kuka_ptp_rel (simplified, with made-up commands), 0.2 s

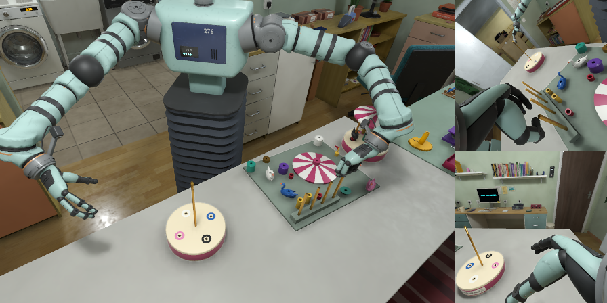R joints 75 24 -36 15 132 -83 0, 645 -120 200, -35 62 -70, 88 47 -2, 81, tips 13 -10 103, 18 89 104, 3 90 105. L joints -2 83 -8 82 145 -70 -56, 379 516 138, 5 -6 -100, -63 78 -7, 10, tips 14 -22 91, 15 -55 92, 5 -36 62. Torso joints 322. Base. Camera 1002 263 711, -75 -12 -65, -18 98 2

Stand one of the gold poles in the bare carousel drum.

R: PTP_REL {A1 0.03, A2 -0.03, A3 0.03, A4 -0.10, A5 0.00, A6 -0.02, A7 -0.04}
L: PTP_REL {A1 0.17, A2 -0.22, A3 -0.17, A4 -0.16, A5 -0.16, A6 0.01, A7 -0.09}
L: GRIP(7.0)
L: SET_thumb({thumb_x -0.4, thumb_y -0.5, thumb_z -1.0})
L: SET_index({index_x 0.6, index_y 2.4, index_z -1.2})
L: SET_middle({middle_x 0.0, middle_y 0.1, middle_z -1.0})
